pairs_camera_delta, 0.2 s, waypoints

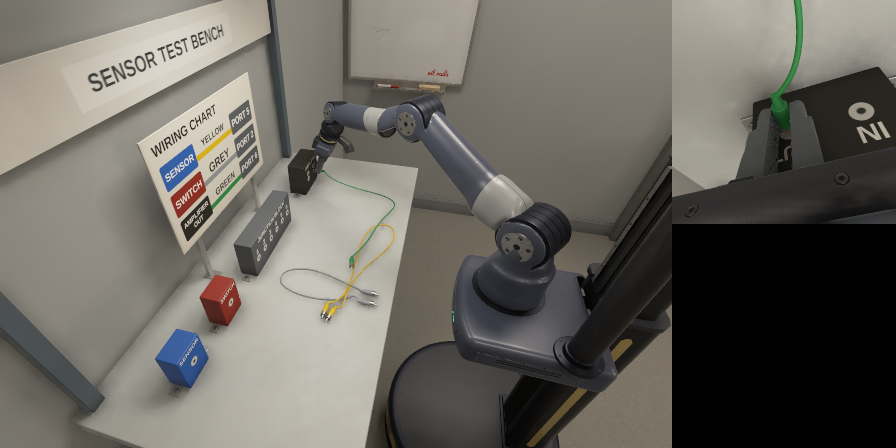R -61 -199 1249, -29 68 68, -28 62 -73, 13. Base. Camera 1583, -2 -77 -64

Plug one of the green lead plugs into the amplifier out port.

position x=+2 y=+0 z=+0 rotation rx=-0.1 ry=+0.1 rz=-0.2 grip=-13 | base forward=+0 left=+0 turn_left=+0.0
